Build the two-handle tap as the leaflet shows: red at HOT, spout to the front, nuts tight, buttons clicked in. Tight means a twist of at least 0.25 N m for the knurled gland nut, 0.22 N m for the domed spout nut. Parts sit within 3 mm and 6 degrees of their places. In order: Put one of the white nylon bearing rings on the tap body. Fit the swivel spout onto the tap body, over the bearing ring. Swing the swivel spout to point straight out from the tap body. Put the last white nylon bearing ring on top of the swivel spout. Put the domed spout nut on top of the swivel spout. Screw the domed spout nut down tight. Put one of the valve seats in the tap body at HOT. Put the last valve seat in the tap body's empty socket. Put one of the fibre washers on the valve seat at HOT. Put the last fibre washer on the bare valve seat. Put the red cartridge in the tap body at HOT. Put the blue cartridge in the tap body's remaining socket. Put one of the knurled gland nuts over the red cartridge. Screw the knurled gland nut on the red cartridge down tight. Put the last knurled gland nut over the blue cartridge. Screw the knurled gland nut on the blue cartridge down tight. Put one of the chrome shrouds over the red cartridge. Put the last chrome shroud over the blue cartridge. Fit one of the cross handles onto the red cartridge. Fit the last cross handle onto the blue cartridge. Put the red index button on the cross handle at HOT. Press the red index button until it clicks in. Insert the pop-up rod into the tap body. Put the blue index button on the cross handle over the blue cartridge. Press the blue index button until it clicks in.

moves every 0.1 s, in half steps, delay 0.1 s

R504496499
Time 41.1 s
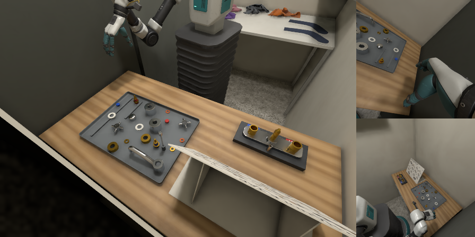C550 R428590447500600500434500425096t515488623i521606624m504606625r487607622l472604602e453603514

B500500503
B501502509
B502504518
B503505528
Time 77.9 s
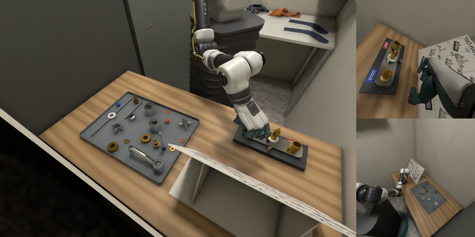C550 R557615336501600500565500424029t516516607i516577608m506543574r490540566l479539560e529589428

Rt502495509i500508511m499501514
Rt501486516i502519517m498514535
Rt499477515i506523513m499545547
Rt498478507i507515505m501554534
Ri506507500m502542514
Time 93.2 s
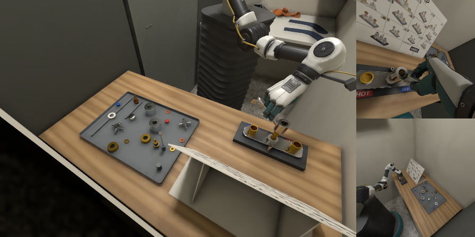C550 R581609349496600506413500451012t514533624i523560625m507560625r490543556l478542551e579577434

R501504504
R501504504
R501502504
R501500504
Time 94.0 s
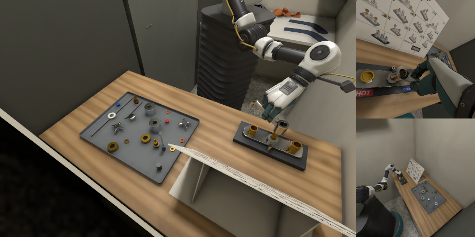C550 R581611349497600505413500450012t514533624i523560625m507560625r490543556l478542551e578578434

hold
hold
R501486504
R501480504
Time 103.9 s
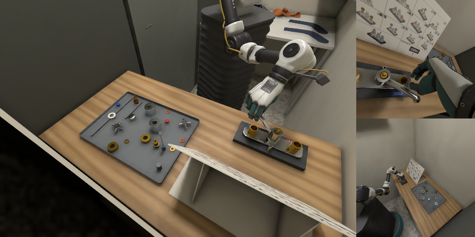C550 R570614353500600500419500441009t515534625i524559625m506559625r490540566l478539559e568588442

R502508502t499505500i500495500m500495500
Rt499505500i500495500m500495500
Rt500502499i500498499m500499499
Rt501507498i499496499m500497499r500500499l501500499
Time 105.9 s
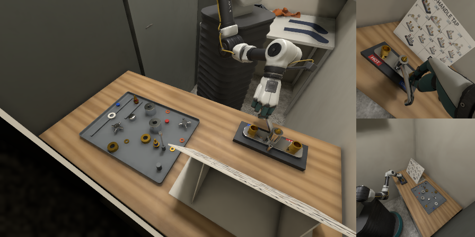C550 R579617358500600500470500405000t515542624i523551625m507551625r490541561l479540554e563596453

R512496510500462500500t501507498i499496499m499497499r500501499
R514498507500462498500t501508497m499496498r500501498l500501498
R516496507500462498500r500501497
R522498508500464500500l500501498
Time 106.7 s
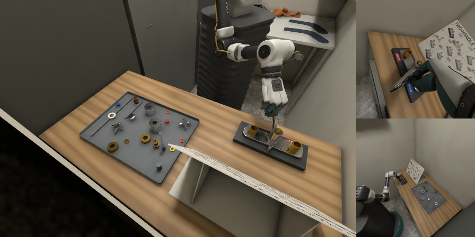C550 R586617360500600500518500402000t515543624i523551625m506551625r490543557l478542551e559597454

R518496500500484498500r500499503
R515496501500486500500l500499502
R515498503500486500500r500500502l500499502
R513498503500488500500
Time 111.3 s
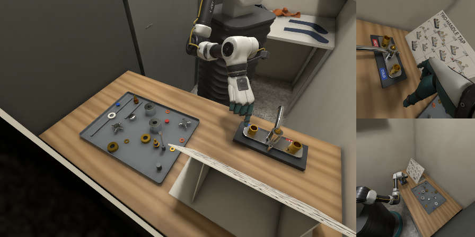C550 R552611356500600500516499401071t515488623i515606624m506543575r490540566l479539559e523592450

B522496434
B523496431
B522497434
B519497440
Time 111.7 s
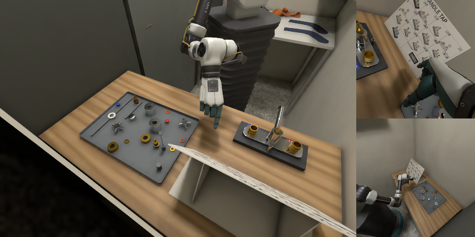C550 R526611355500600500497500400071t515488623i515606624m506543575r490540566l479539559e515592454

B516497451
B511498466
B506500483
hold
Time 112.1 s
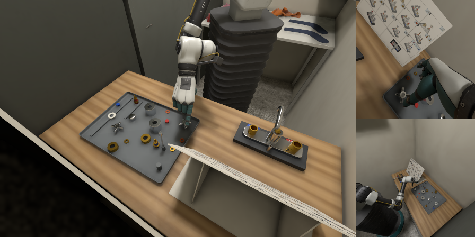C550 R505612359501600500482500402071t515488623i515606624m506543575r490540566l479539559e509592459

R505494504
hold
hold
hold
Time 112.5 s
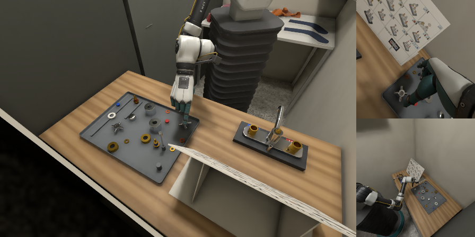C550 R505611360500600500482500402071t515488623i515606624m506543575r490540566l479539559e510592458

R483500504500502500500t500508502i500493502
R462504511500504500500t500511501i500489501
R434510521500508500500t500514501i500488501
R413514525500512500500t500510497i500488495
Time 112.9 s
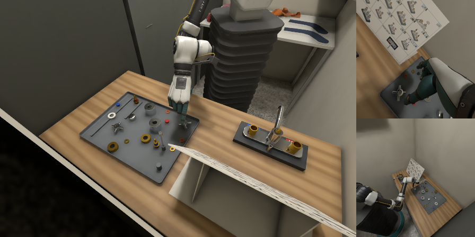C550 R502612360500600500480500402061t515495625i515599626m506543575r490540566l479539559e506591460

R401516529500512500500t500510492i500488487
R397516529500512500500t500512484i500487483
R397516529500514500500t500510485i501490487
R395516528498514501500t500505491i501497494
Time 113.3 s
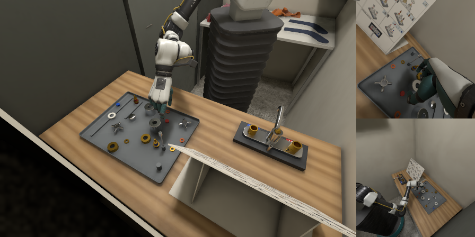C550 R482616366501600500473500404037t516510617i515581613m506543575r490540566l479539559e488581469

R394518529498514501500t500504496i500498499
R395516528500512500500t500501500
R395516528501512502500t500501501i500496500m500500498r500500499l500500499
R395518528501514502500t500502499i500499500m500500499r500500501l500500501
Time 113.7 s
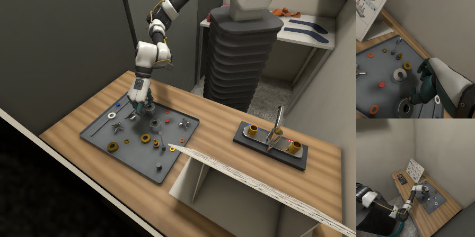C550 R458620372501600500463500407028t516517607i516576608m506543575r490540566l479539559e474565476

R397518529501514502500l500500501
R394518529500514500500m500500501r500500501
R395516528498512501500
R398516528498512501500l500500499
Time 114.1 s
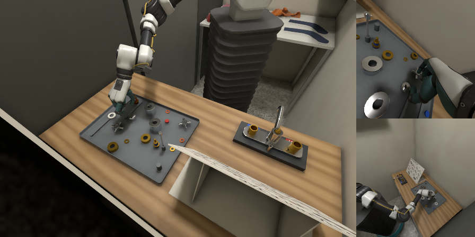C550 R436625378501600500454500411025t516519606i516575608m506543574r490540566l479539560e472561475

R401518529501512502500
R413518525501512502500
R445522515
R480524506
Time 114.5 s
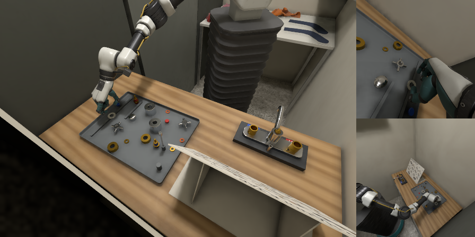C550 R418628382501600500448500415025t516519606i516575608m506543574r490540566l478539559e474563469

R501520502
R504510502
hold
hold
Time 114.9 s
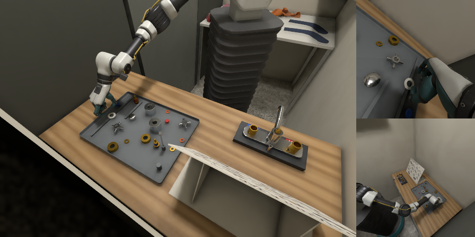C550 R415633383500600500447500415025t516519606i516575608m506543574r490540566l478539559e477565465

R504496502500502500500
hold
hold
hold
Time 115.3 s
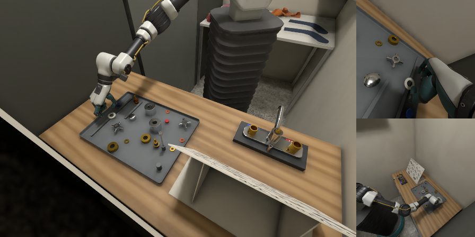C550 R415633383500600500446500416025t516519606i516575608m506543574r490540566l478539559e477566465

hold
hold
R505492504
hold
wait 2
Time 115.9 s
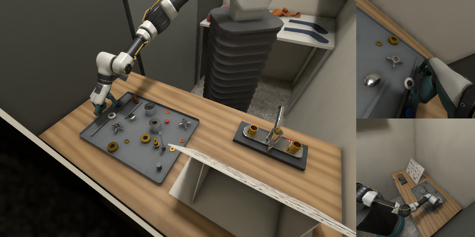C550 R415633383500600500446500416025t516519606i516575608m506543574r490540566l478539559e476565466

R503514505
R503534508
R504544507
R504536502
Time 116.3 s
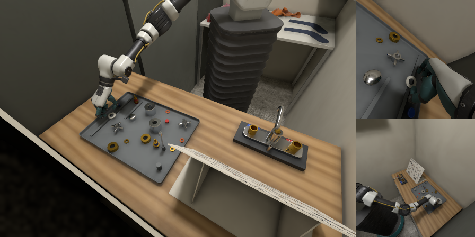C550 R415638384501600500446500416025t516519606i516575608m506543574r490540566l478539559e478567464

R504520502
hold
R505494504499498503500
hold
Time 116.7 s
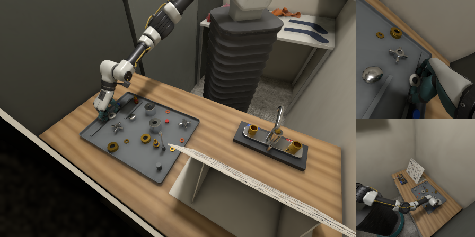C550 R415642384500600500446500416025t516519606i516575608m506543574r490540566l478539559e481569460

hold
hold
Rt501504500i501495500
hold
Rt501504500i501495500
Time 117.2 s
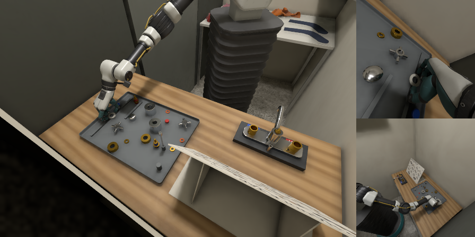C550 R415642384500600500447500415024t516520606i516574608m506543574r490540566l478539559e481569461

Ri500495500
Ri500495500
R504496502t500498499i500498499r500500499
Rt500502499i501497498m500500497r500500497l501501498
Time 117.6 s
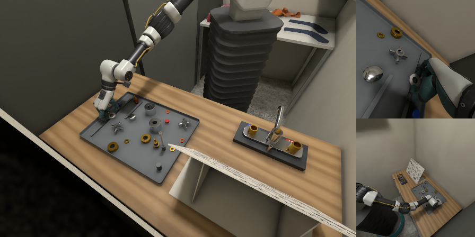C550 R415642384500600500447500415019t517522607i517569608m506543574r490540566l478539559e481569461

R504498502
Rt500504499i501496499m500500497r500500497l501500497
R507498503m500500497r500500497l500500498
Rm500500497r500500497l500500498
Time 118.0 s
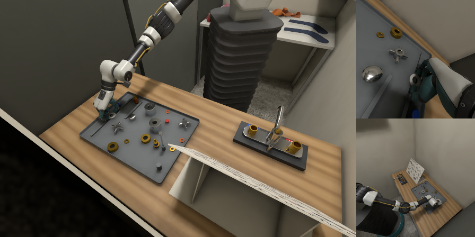C550 R414642384500600500447500415019t517522607i517569608m506543571r490540563l479540557e481569460

Ri500494498m500500497r500500497l500500498
Rm500500497r500500497l500501498
hold
Rm500500497r500501498l500501498
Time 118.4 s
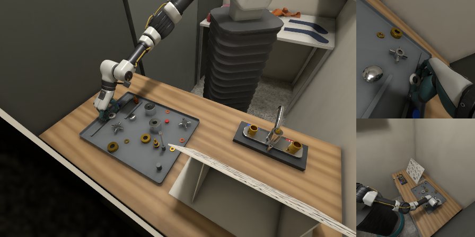C550 R414642384499600500447499415019t517523607i517569608m506543567r490540559l479540554e481569460

hold
hold
R504478502m500501499r499501499
R504456502
R508430502500498500500
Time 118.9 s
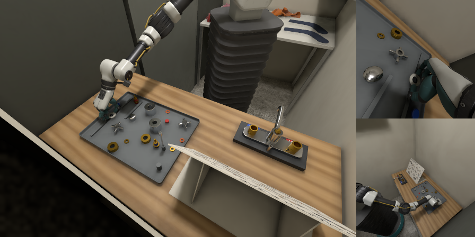C550 R414639384499600500447500415019t517523607i517569608m506544564r490542557l478541552e479568463

R522420500500496500500
R542416494500488500500
R561426487500482500500
R586446480500474500500
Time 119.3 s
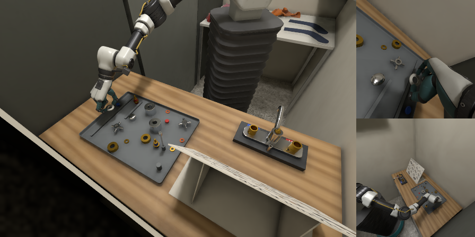C550 R421624382499600500453499412019t517523607i517569608m506544564r490542557l478541552e470557474

R602466476501468497500
R610480473501466497500
R612484472500464500500
R615486473500464500500t498503499i501494498r500501500
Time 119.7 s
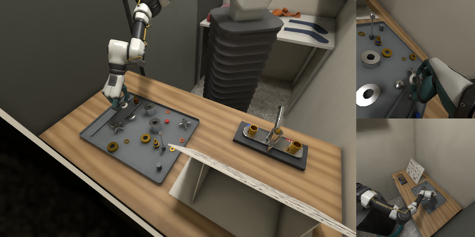C550 R440620378500600500471500404019t517523607i517569608m506544564r490542557l478541552e467551477

R613488474500464500500
R615486473499464498500
R615488473499464498500
R612488472502464499500
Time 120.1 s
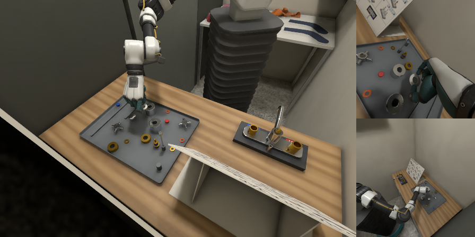C550 R462618372499600500496500400019t516523607i517569608m506544564r490543557l478541552e469556476

R613488471502464499500
R612488470500464500500
R612488472500464500500
R613488471500464500500
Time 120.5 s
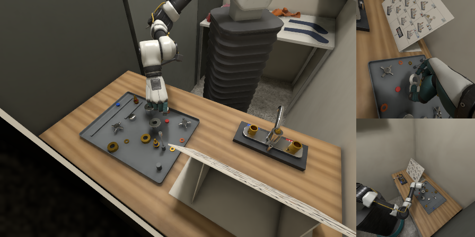C550 R485616366499600500522500402019t516523607i517569608m506544564r490543557l478541552e479571471

R613488471500464500500
R612488472500466500500
R612488472500464500500
R612488472501464497500
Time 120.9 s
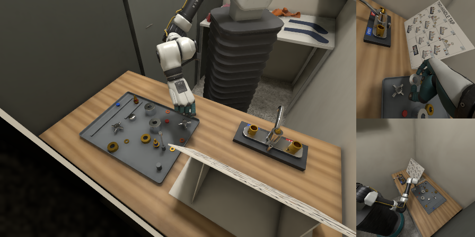C550 R507614360499600500545500411019t516523607i517569608m506544564r490543557l478541552e495583460

R612488472502464499500
R610488474500466500500
R613488474500464500500
R613488474500464500500
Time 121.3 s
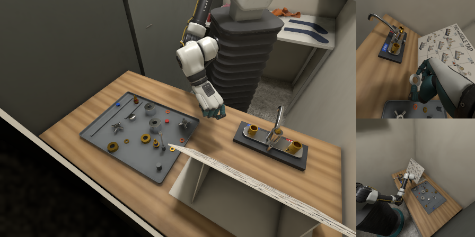C550 R530612354500600500566500425019t516523607i517569608m506544564r490543557l478541552e515589447

R612488472500464500500
R612488472500466500500
R611488475500466500500
R611486475500466500500
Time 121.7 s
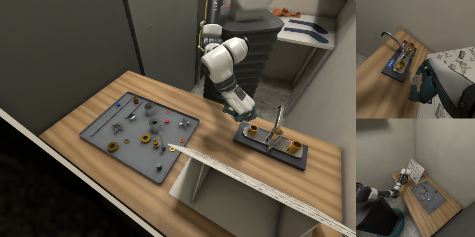C550 R553611348500600501583501444019t516523607i517569608m506544564r490543557l478541552e535588435

R611486475498464501500
R610488474498464501500
R611492475500464500500
R596514478500470500500
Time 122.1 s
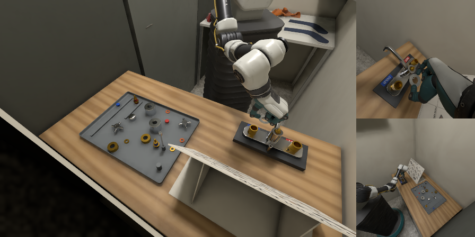C550 R575609343499600500594501467019t516523607i517569608m506544564r490543557l478541552e552579426

R575536483499478498500
R542544494499488498500
R516534499
R502522503
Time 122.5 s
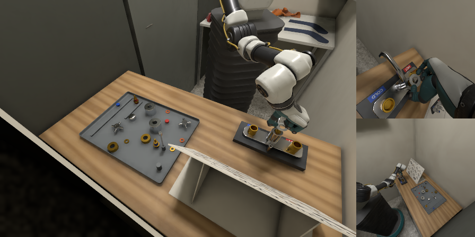C550 R588616340500600501598501480019t516523607i517569608m506544564r490543557l478541552e561570420

R502512503
R501504502
hold
hold
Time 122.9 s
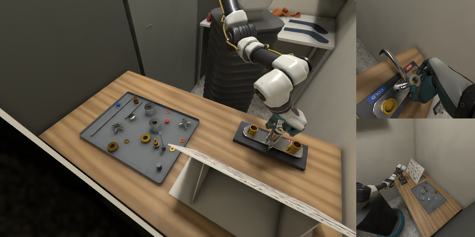C550 R588619339500600500598500480019t516523607i517569608m506544564r490543557l478541552e561570420

hold
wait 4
Rt501503498i501495499
R499498503
hold
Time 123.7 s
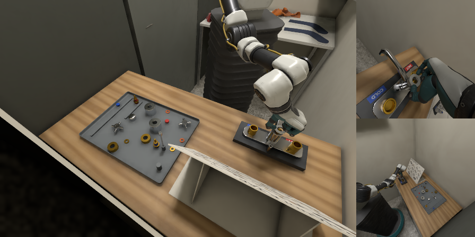C550 R588619339500600500598500480019t517523607i517569609m506544564r490543557l478541552e561570420

hold
hold
R501498502500498500500
R498502501
R497504502498498501500
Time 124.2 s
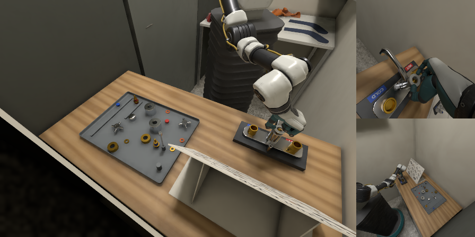C550 R588619339500600500598500481019t517523607i517569609m506544564r490543557l478541552e561570420

R497506502
R498506501
R499506503
R501502502
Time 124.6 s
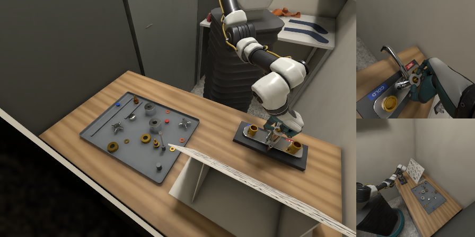C550 R587621339500600500598500481019t517523607i517569609m506544564r490543557l478541552e560570419

hold
hold
Rt499502499i500496498
Rt500501500i500498500
Rt500499500i500501500
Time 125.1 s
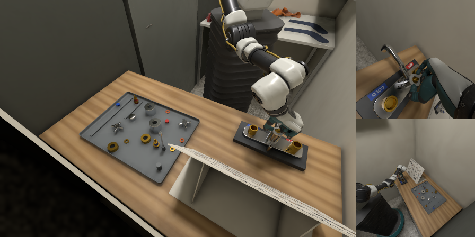C550 R587621339500600500598500481019t517523607i517569609m506544564r490543557l478541552e560570419

Rt500496500i500503500
Rt500494500i500506500
Rt499494500i499508499m500499505r500500502l500498502
Rt499497500m500500506r500497504l501498503
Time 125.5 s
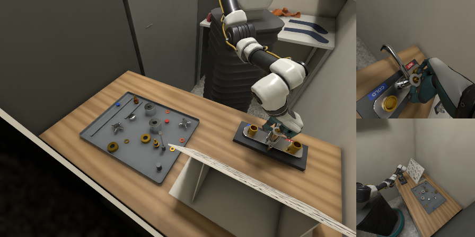C550 R587622339500600500598500481027t517518607i517575608m506544565r490543558l478540553e560570419

Ri499502499m500500506r500497504l501499505
Rm500500505r500500502
Rm500500504r500500502l500500503
R502494503m500500503r500500502
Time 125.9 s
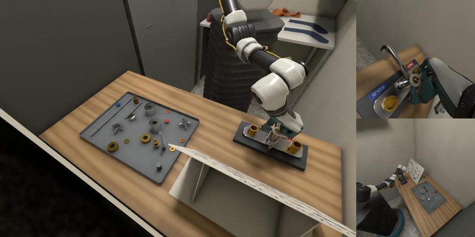C550 R587621339500600500598500481029t516517607i516577608m506544572r490541562l479539557e560570419

R502480503r500500502l500500502
R498466504r500500502
R481456508500504500500r500500502
R460458513500508500500r500500502
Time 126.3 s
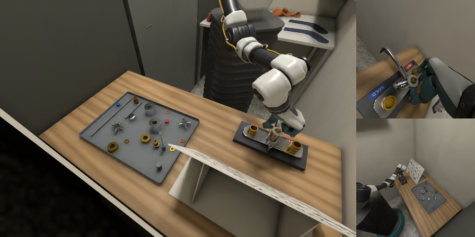C550 R586617339500600500598500481029t516517607i516577608m506544574r490540564l478539559e560570420

R434470521500514500500
R416486526500520500500
R404496529501522502500
R405498528503522501500
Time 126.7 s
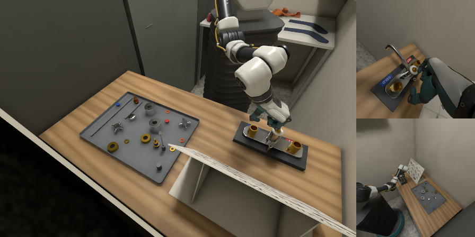C550 R572613343500600499595500470029t516517607i516577608m506544574r490540566l478539559e553578424

R411498526502520499500
R423498526500518500500
R441496520500514500500
R461496514500508500500
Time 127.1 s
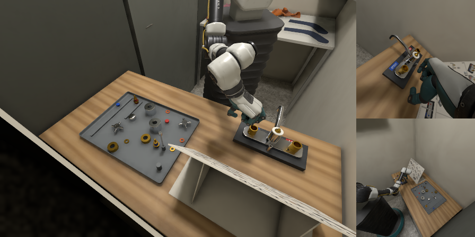C550 R553613349500600500590500457029t516517607i516577608m506544574r490540566l478539559e537585432

R481496508500504500500
R495498503
hold
hold
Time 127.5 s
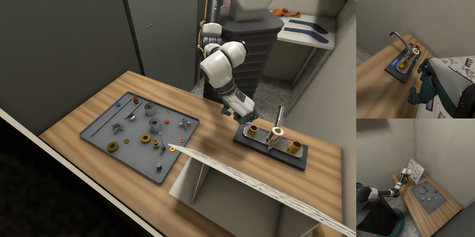C550 R550613349500600500589500455029t516517607i516577608m506544574r490540566l478539559e535586433

hold
Rt500499501i500501502
Rt501495508i499507510
R501496502t502487515i498517516
Rt499478515i499522513
Rt500477508i501516506
